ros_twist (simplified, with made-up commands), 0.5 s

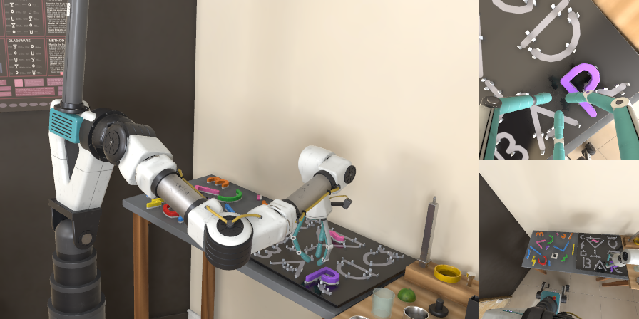R 433 -526 56, 14 2 -99, -95 -27 -14, 24, tips 0 -20 198, 16 9 198, -15 9 198. Base. Camera -767 -1398 833, 67 66 -32, 71 -70 5

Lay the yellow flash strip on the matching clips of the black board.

twist: {linear: {x: 0.016, y: 0.218, z: 0.002}, angular: {x: -0.04, y: 0.02, z: 0.38}}
gripper: {position: 0.037}
thumb: {thumb_x: 0.000, thumb_y: 0.000, thumb_z: 0.000}
index: {index_x: 0.000, index_y: 0.000, index_z: 0.000}
middle: {middle_x: 0.000, middle_y: 0.000, middle_z: 0.000}
cmd_vel: {linear: {x: 0.000, y: 0.001}, angular: {z: 0.000}}
